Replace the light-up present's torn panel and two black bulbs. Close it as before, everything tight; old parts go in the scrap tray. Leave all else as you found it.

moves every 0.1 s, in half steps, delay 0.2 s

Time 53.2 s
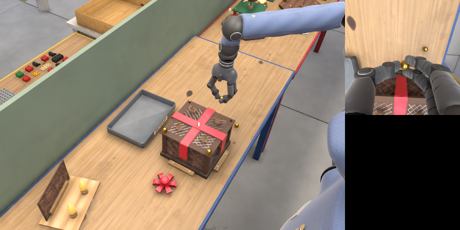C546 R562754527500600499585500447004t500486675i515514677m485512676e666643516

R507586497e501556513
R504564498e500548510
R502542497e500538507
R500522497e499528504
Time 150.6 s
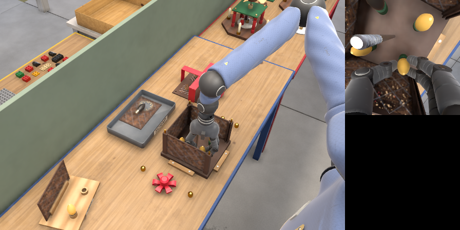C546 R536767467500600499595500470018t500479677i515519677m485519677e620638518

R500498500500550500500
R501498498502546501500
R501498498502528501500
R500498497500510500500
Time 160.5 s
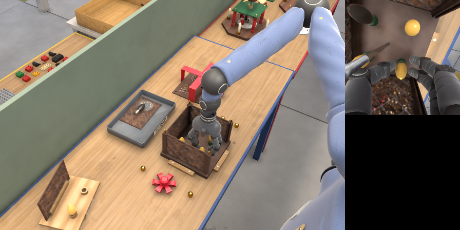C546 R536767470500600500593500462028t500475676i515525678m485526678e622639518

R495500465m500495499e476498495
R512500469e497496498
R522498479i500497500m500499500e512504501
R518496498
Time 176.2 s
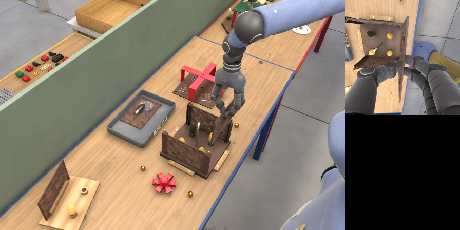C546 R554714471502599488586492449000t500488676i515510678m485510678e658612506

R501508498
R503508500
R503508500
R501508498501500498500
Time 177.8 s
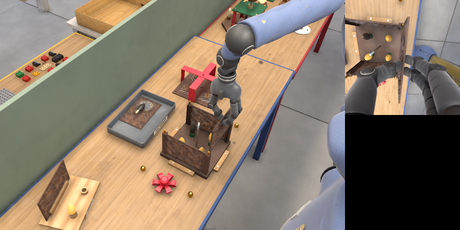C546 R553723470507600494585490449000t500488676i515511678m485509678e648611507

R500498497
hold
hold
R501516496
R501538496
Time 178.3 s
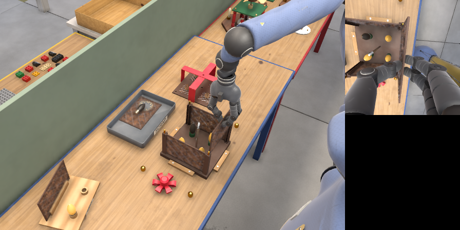C546 R553724470508600494585490449000t500488676i515511678m485510678e647611507

R500552497e484526513
R500556497e486524512
R501558496
R502558497502500501500
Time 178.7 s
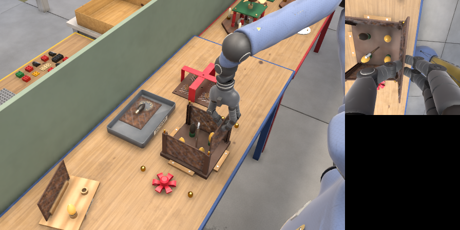C546 R553731470508600494585490449000t500488676i515511678m485510678e645614509

R502558497
R501558498
R501550498e486530512
R501538498e491520509
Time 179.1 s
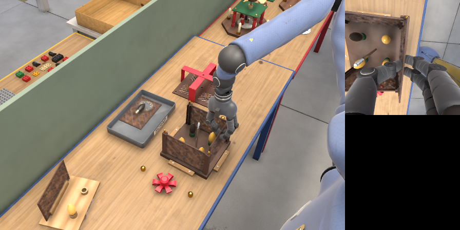C546 R553746470508600495585490449000t500488676i515511678m485510678e639622513

R501520498t500508497i500492496
hold
hold
hold
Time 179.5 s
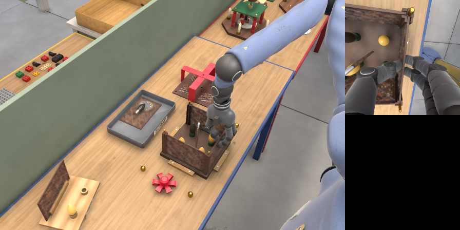C546 R553753470508600495585490449000t500489676i515511678m485510678e637624513

Rt500504499i500496499m500496499
Rt500501500i500500501m500499500
Rt500499500i500501500m500501500
Rt500497499i500503499m500503499
Rt500496499i500504499m500504499
R500492497t500492500i500508500m500509500
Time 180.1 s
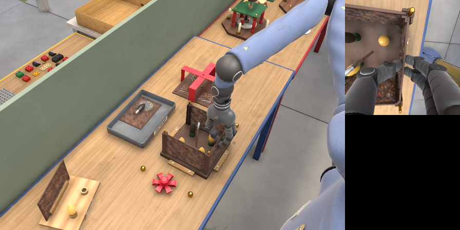C546 R553753470508600495585491449003t500486676i515512678m485512678e638624514

R500472497t500486500i500514500m500515500
R500448497
R498420499t500493500e529466484
R493408507500502500500e527460480
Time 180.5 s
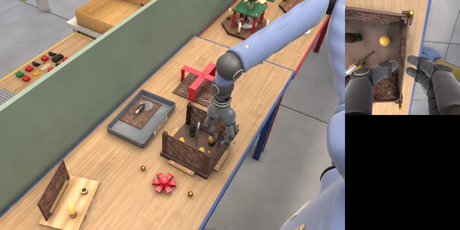C546 R553750470508600495585491449024t500476676i515523678m485522678e638623513

R469428534502508501500e510472485
R443460563505514503500e488492496
R429490580505518503500e470504504
R428502581505520506500e467510506
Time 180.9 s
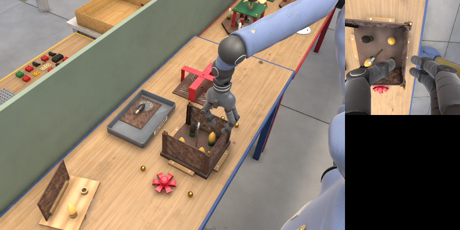C546 R547734477506600496583493444033t500472676i515527678m485527678e642616509

R432506579507520507500e467512506
R438506574507518507500e467510506
R451504556507514505500
R466502537505510503500
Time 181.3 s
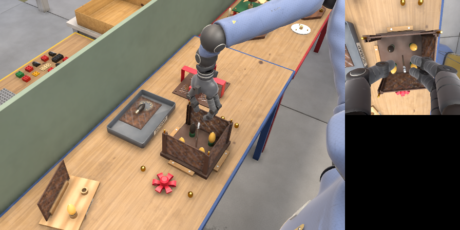C546 R534735493502600498575497434034t500472676i515527678m485528678e636616510

R483502517
hold
R501496498
hold
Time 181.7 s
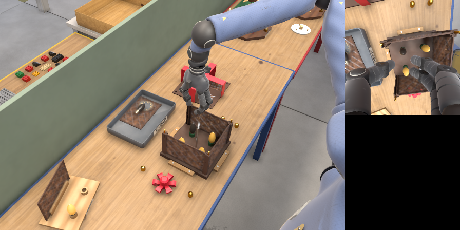C546 R528736500501600499571499430034t500472676i515527678m485528678e631617511

hold
hold
R500520497
R501544496
R501562496
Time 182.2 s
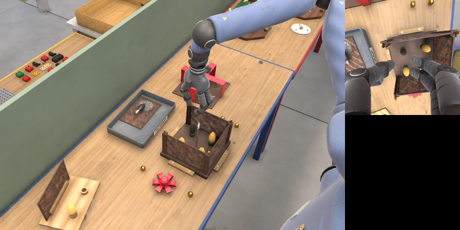C546 R528735500500600500571500430034t500472676i515527678m485528678e631617511

R500564497e497560525
R502566497502502501500e497566525
R502564497e492552519
R501562496e488538514
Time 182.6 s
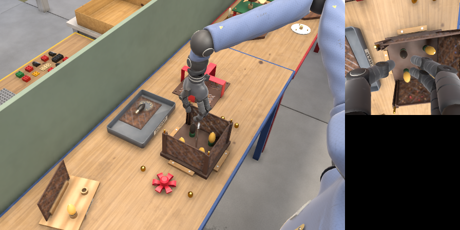C546 R528747500500600500571500430034t500472676i515527678m485528678e629625514

R501562496e493552517
R501556496e501564520
R502544497e503554517
R501522498e501528508
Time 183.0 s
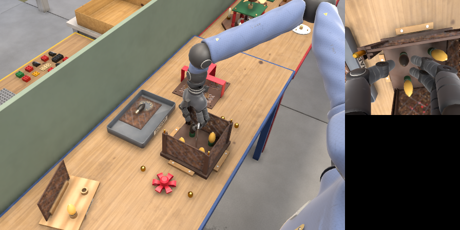C546 R528762500500600500571500429034t500472676i515527678m485528678e626635517

Re500510503
hold
hold
R501498498t500503500i500497500m500496500
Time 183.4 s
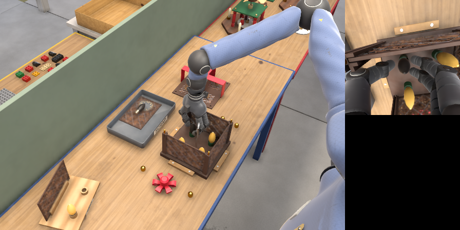C546 R528768500500600500571500429034t500472676i515527678m485528678e626641519

Rt500510500i500489500m500489500
Rt500503500i500498500m500497500
Rt500501500i500499500m500498500
Ri500496500
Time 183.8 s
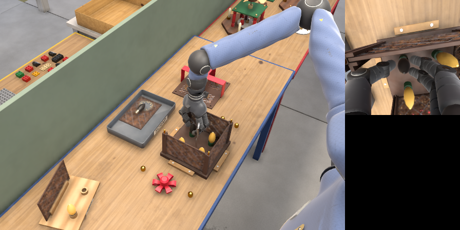C546 R528768500500600500571500429026t500475676i515524678m485524678e626641519

Ri500496501
Ri500496501
Rt500503499i500498499m500497499
R500498497t500510497i500493497m500492497
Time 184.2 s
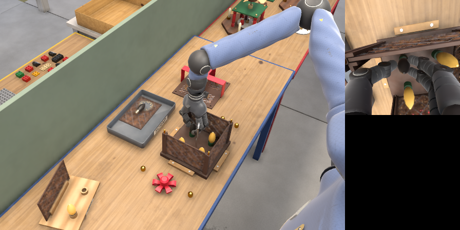C546 R528768500500600500571500429023t500476676i515520679m485523678e626641519

Rt500515495i500489495m500487496
R500496497500498500500t500510497i500492497m500491497
R499496494500484500500i500492497m500490497
R499496494500468500500
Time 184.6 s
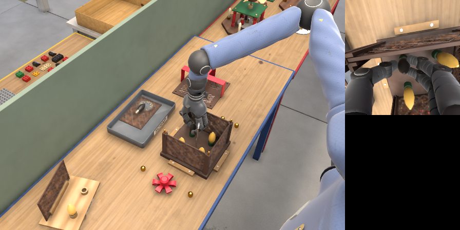C546 R528768500500600500571500430018t500479675i515519678m485521678e626641519

R499496494500460500500t500510496i500491497
R499496494500458500500i500492497e498494499
R500496497500458500500t500511496i500491497m500493498
R500496497500458500500t500512495i500489496m500492497
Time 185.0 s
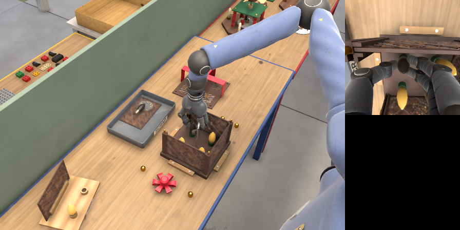C546 R528768499500600500587500451017t500479676i515519678m485519677e626640519

R500496497500458500500t500514495i500488496m500490497
R501496496500462500500t500515494i500487495
R500496497500476500500t500509497i500491497m500493498e498496499
hold
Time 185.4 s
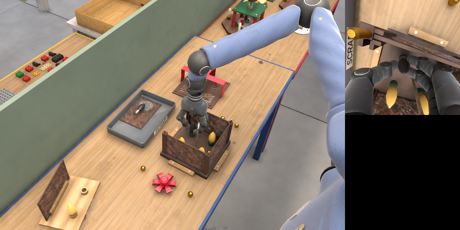C546 R528768499500600500597500476016t500480675i515519678m485519677e625639519

hold
Rt500511496i500490497m500492497
Rt500507497i500493498m500495498
Rt500502499i500498499m500498499
Rt500499500i500501500m500501500
Rt500498500i500502500m500502500
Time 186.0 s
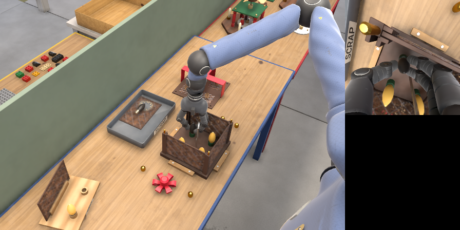C546 R528768499500600500598500482018t500479676i515520678m485519678e625638518

Rt500497500i500503500m500503500
hold
R502498497500506500500t500499500
R501498498500534500500i500501500m500501500
R500496500500558500500t500499500i500501500m500502500
R495496504500546500500t500499501i500501500e500508503
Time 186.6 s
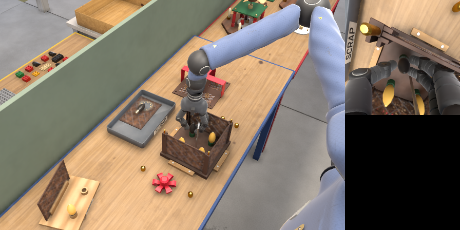C546 R528768499500600500598500481024t500476676i515523678m485523678e625638518

R493496507
R502494511
R517496514502500501500
R529496508m500496499
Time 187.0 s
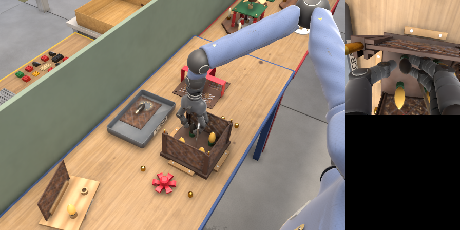C546 R527768500500600500589500454028t500475676i515525678m485526678e625640519

R529498494m500495499
R510498483t500499500
R491498481m500499500
R485498477m500501500
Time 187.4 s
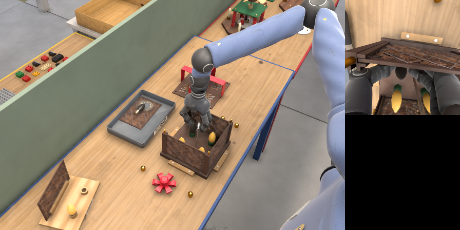C546 R531768502499600500589500454027t500475677i515524678m485525678e630641519

R488496475t500502499
R494496474t500503499
R496496475t500504499
R488496489t500505499e482496497
